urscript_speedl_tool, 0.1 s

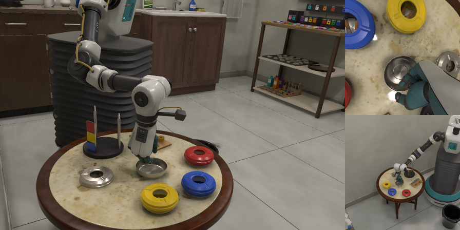R -32 482 834, 20 74 64, -33 67 -67, 6, tips 14 32 124, 16 62 126, 7 44 75, -10 41 64, -22 40 58. Base. Camera 1030, 2 38 93, 100 -6 0

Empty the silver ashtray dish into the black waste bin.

speedl(in_tool([0.010, -0.002, 0.025, -0.10, -0.12, -0.17]), a=5)
rq_move(241)
set_thumb([0.000, 0.000, 0.000])
set_index([0.000, 0.000, 0.000])
set_middle([0.000, 0.000, 0.000])
set_ring([0.000, 0.000, 0.000])
set_little([0.000, 0.000, 0.000])
set_base([0.000, 0.000, 0.00])
